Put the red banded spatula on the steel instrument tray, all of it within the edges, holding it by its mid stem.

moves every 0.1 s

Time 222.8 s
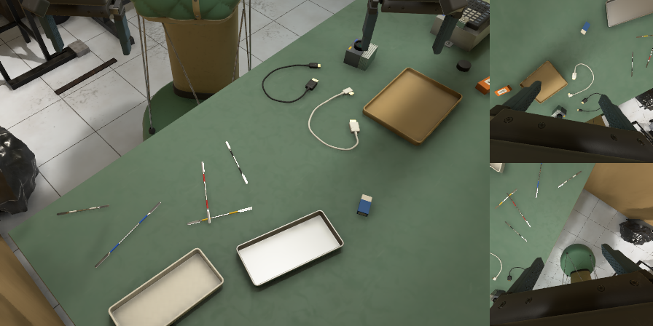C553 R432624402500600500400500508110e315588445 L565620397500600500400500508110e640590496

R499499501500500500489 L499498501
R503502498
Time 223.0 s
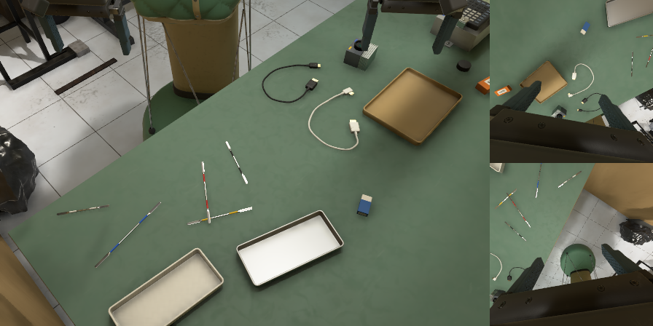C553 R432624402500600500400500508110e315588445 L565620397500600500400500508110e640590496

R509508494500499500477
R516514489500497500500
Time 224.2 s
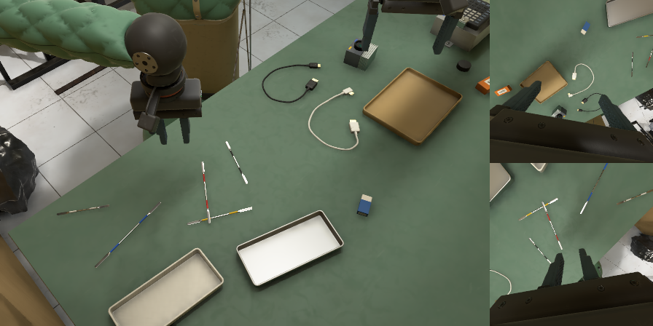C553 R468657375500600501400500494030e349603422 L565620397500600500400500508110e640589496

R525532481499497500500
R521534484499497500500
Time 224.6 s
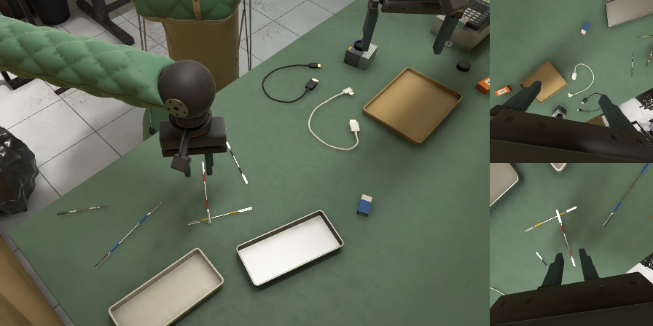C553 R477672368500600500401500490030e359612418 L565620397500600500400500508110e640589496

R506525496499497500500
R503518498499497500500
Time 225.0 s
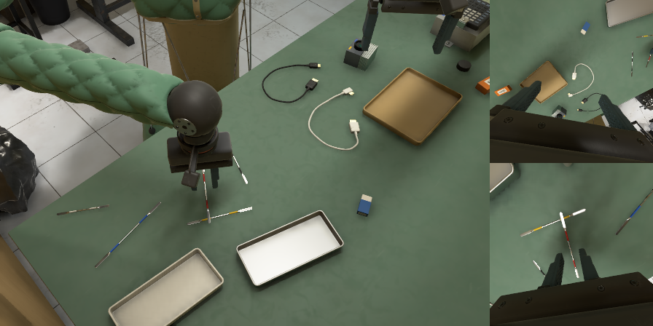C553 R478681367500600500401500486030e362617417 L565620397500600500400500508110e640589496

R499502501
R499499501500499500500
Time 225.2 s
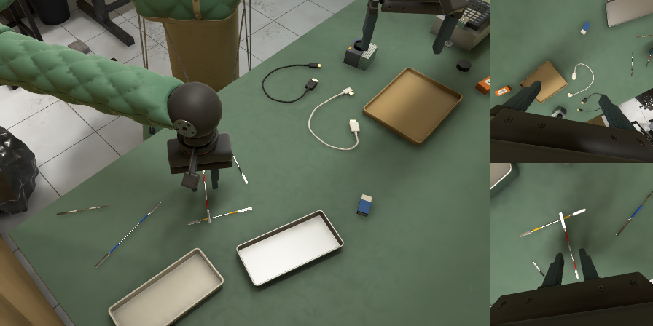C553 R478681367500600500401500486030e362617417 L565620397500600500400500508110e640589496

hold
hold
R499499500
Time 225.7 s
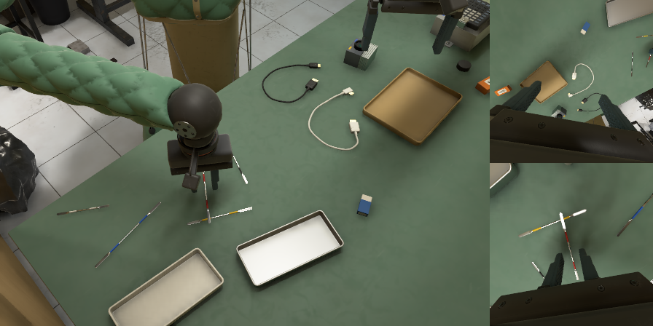C553 R478682367500600500401500485030e362618417 L565620397500600500400500508110e640589496

R499504500
R499503500
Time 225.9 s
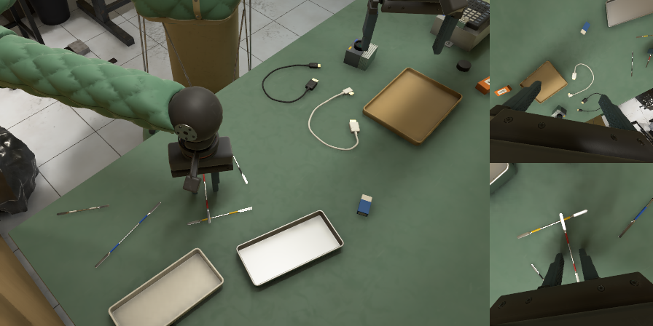C553 R478683367500600500401500485030e362618417 L565620397500600500400500508110e640589496

R499504500
R500504501
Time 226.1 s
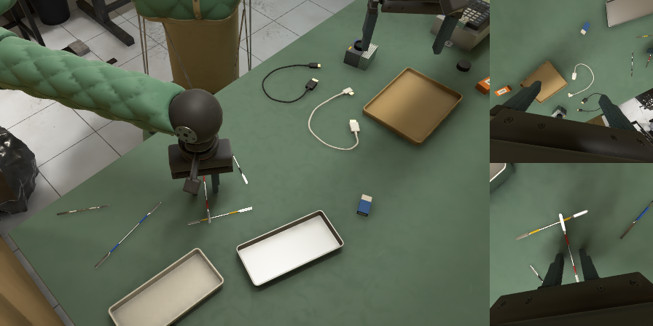C553 R478684366500600500401500485030e362619417 L565620397500600500400500508110e640589496

R500504501
R499504501
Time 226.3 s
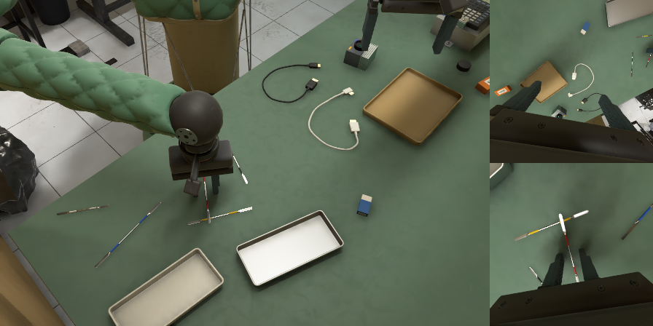C553 R478685366500600500401500485030e362619417 L565620397500600500400500508110e640589496

R499498501
hold
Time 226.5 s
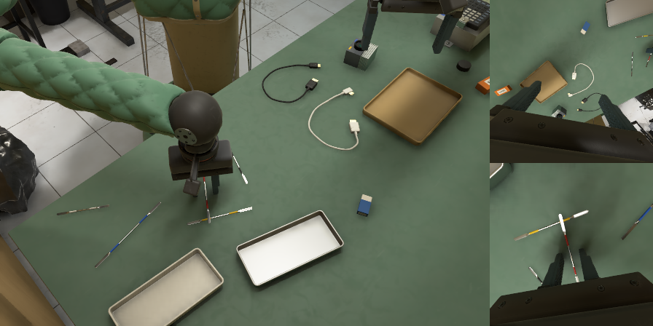C553 R478685366500600500401500485030e362620417 L565620397500600500400500508110e640589496

hold
hold
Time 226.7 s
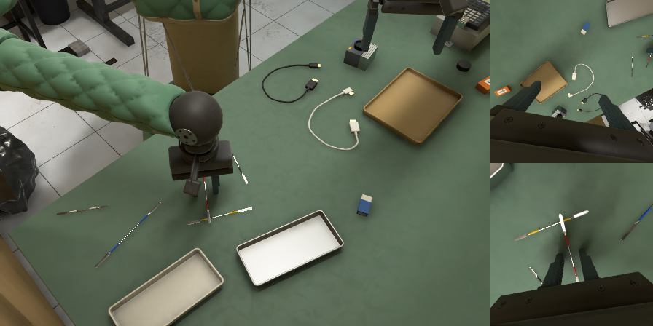C553 R478685366500600500401500485030e362619417 L565620397500600500400500508110e640589496

hold
hold
R499498501500500500470
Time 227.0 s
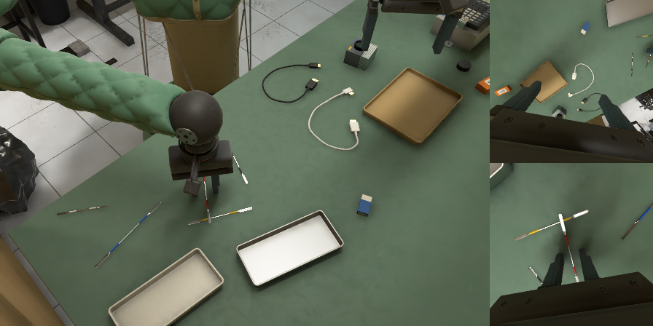C553 R478685366500600500401500485030e362619417 L565620397500600500400500508110e640589496

hold
hold
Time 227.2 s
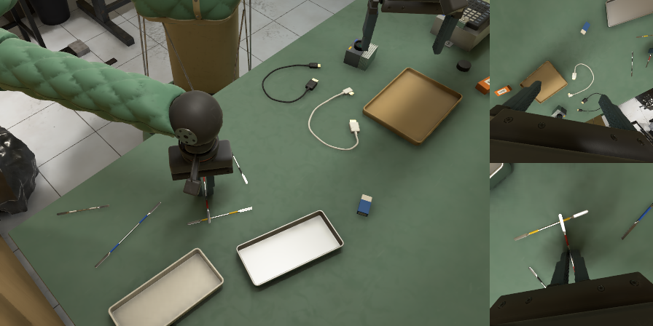C553 R478685366500600500401500485003e362619417 L565620397500600500400500508110e640589496

hold
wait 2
R500496501
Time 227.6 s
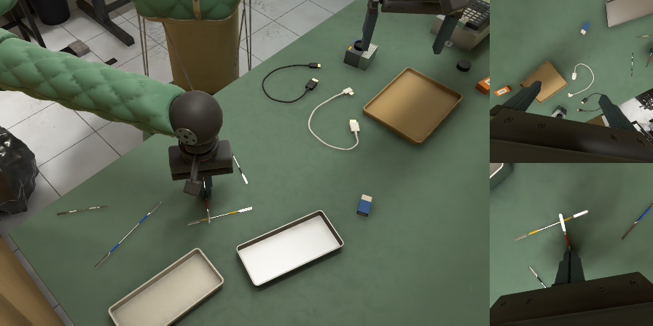C553 R478685366500600500401500485002e362619417 L565620397500600500400500508110e640589496

R500490501
R499484501
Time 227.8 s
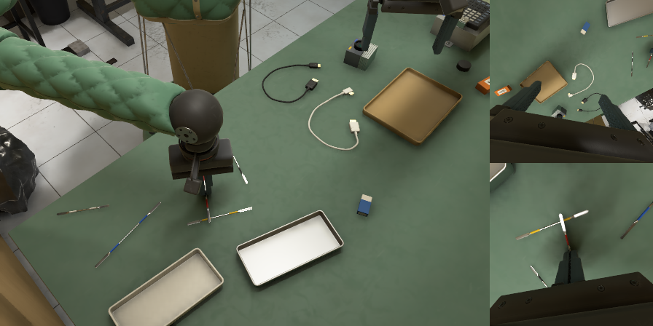C553 R479683366500600500401500485002e362619417 L565620397500600500400500508110e640589496

R499480501
R499483501
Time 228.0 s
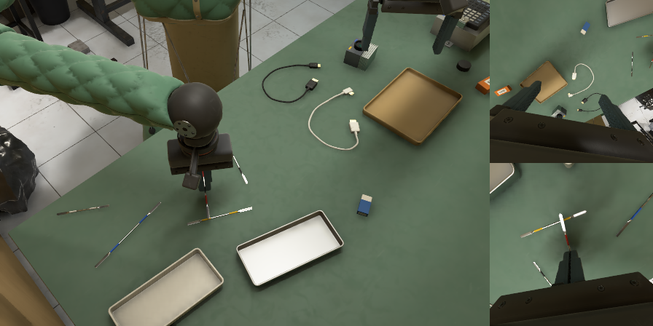C553 R479679366500600500401500485002e362617417 L565620397500600500400500508110e640589496

R499491501
hold
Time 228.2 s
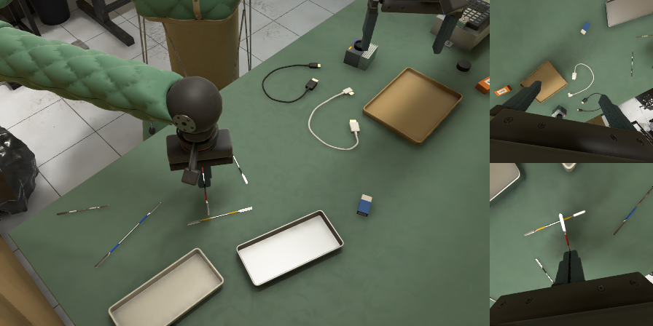C553 R479677366500600500401500485002e362616417 L565620397500600500400500508110e640589496

hold
hold
R499498502
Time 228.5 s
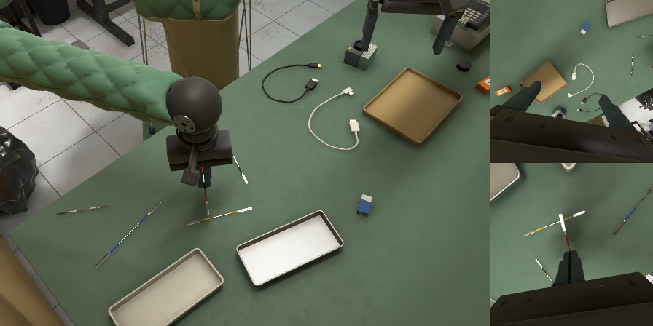C553 R478677366500600500401500485002e362616417 L565620397500600500400500508110e640589496

R499497502
R498497502
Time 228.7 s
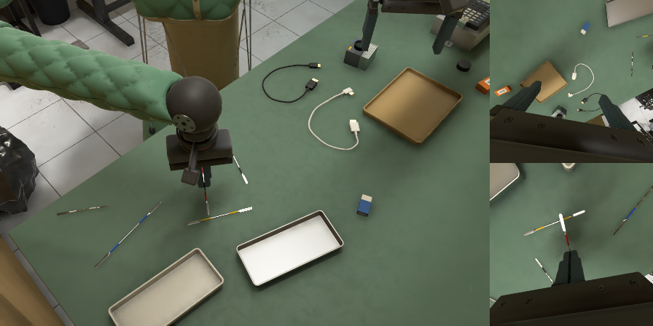C553 R478677367500600500401500485002e362616417 L565620397500600500400500508110e640589496

hold
hold
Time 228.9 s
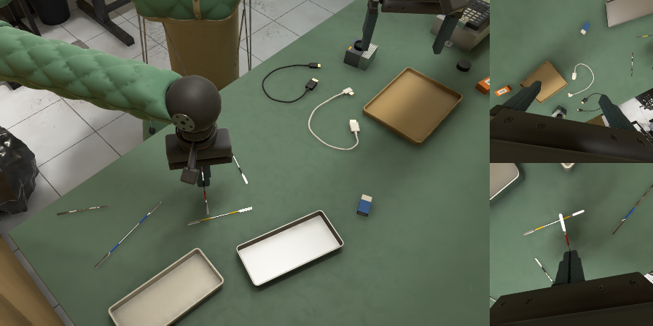C553 R478677367500600500401500485002e362616417 L565620397500600500400500508110e640589496

hold
R501491500500505499500
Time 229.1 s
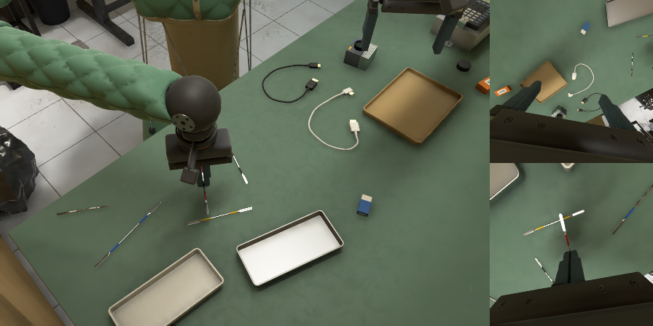C553 R478677367500600500401500486002e362616417 L565620397500600500400500508110e640589496

R503484499500511499500
R508479495500515500500
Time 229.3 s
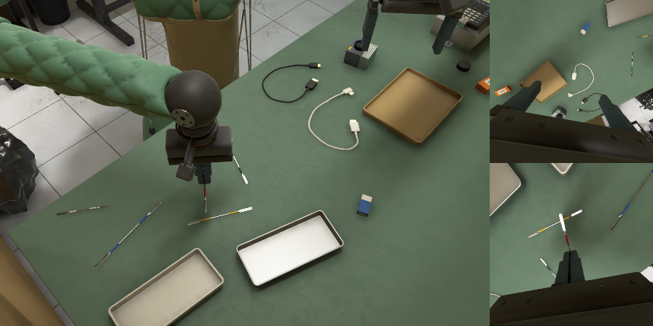C553 R479673366501600500400501496002e362614417 L565620397500600500400500508110e640589496

R514479490500517500500
R521482484500518500500
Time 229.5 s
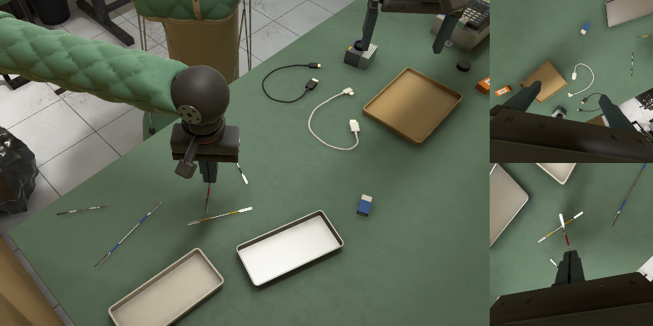C553 R483669363500600500401500510002e366612416 L565620397500600500400500508110e640589496

R524487481499518500500
R526491480499518500500
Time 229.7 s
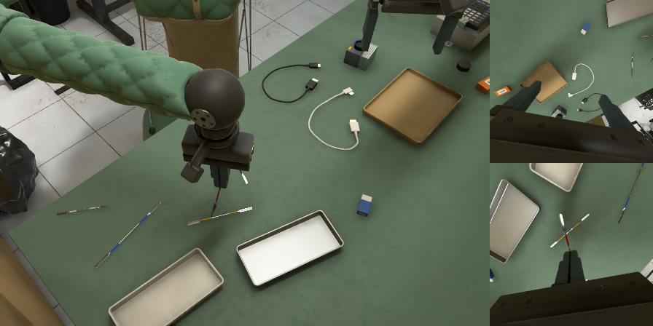C553 R489666358500600500403500524002e373610415 L565620397500600500400500508110e640589496

R527494479499518500500
R527497479499518500500
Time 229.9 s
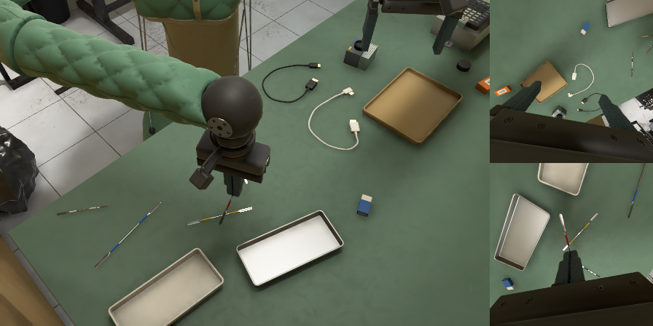C553 R495666353500600500407500537002e381610414 L565620397500600500400500508110e640589496

R527498479499518500500
R527499479499518500500
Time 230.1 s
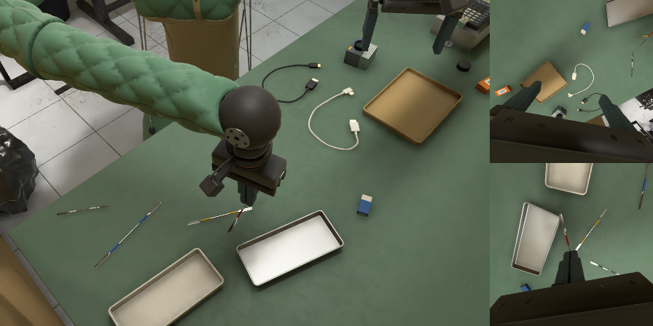C553 R501666348500600500413500550002e390610413 L565620397500600500400500508110e640589496

R528500479499518500500
R528503479499518500500
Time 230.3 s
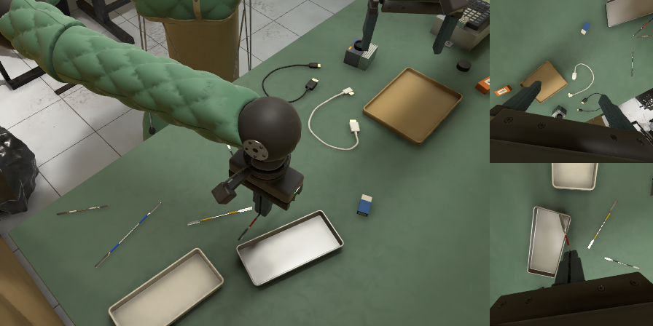C553 R508666343500600501421499561002e399610413 L565620397500600500400500508110e640589496

R526506480499518499500
R522510483499518499500
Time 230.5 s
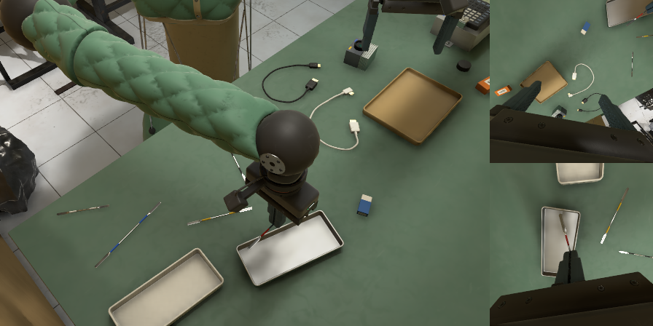C553 R514668339500600501430500572002e408612414 L565620397500600500400500508110e640589496

R518514486499518500500
R512515491499518500500
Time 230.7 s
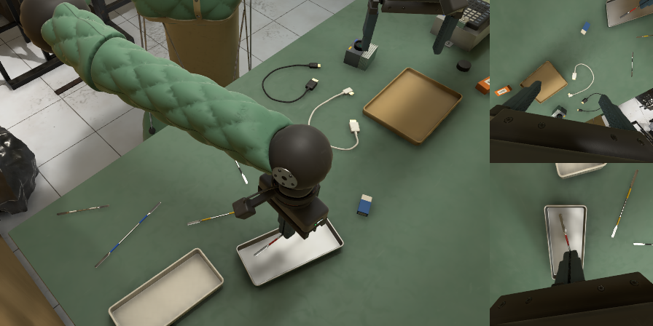C553 R517672336500600501441500580002e415614414 L565620397500600500400500508110e640589496

R507514495499518500500
R501511498499514500500
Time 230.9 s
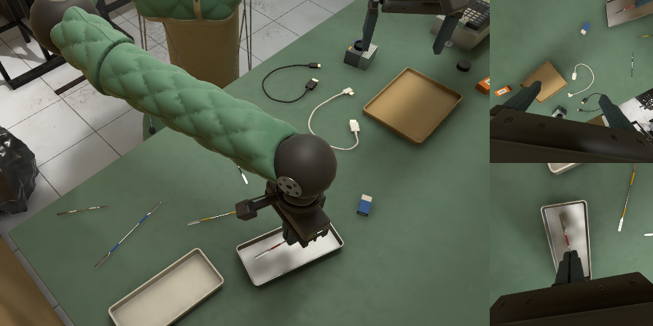C553 R518675335500600500452500588002e419616415 L565620397500600500400500508110e640589496

R500508500499510500500
R499503501
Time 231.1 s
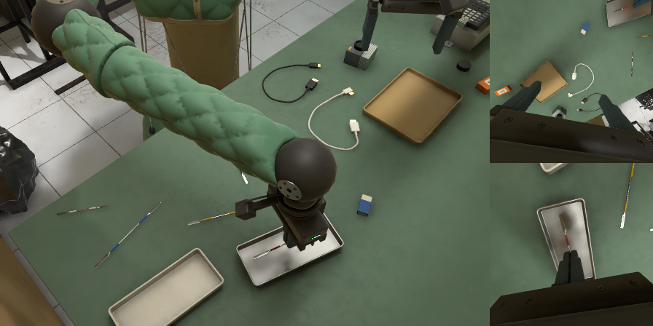C553 R518677334500600499457500590002e419617415 L565620397500600500400500508110e640589496

hold
hold
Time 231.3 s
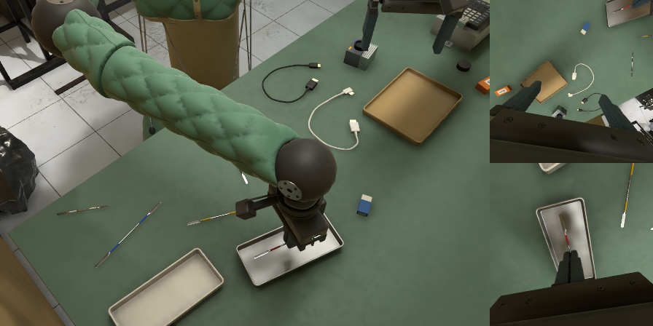C553 R519677334500600499457501590002e419617415 L565620397500600500400500508110e640589496

R499505501501501499500
R498511500
